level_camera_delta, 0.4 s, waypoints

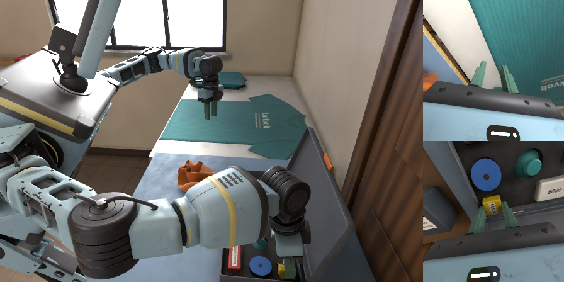R 167 545 403, 17 99 -1, 11 -1 99, 35. L -5 503 1087, -1 100 0, 65 0 76, 32. Base. Camera 603, 0 50 87, 100 0 0

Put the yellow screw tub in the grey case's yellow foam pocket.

R500513500500500500465 B500500500
